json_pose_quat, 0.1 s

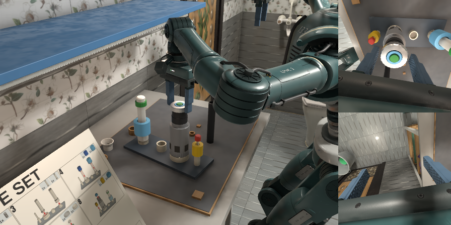R 309 -298 1191, 0 0 -100, 0 100 0, 110. L 394 309 1054, 0 0 -100, 93 -36 0, 61. Base. Camera 67 1016 1427, 40 -79 -46, -89 -45 -1
{"right": {"position": [0.309, -0.298, 1.191], "rotation": [0.000, 0.000, 1.000, 0.000], "gripper": 0.110}, "left": {"position": [0.394, 0.309, 1.054], "rotation": [0.001, 0.824, 0.566, -0.001], "gripper": 0.061}, "base": [0.000, 0.000, 0.000]}

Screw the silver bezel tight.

{"left": {"rotation": [0.002, 0.672, 0.740, -0.001]}}
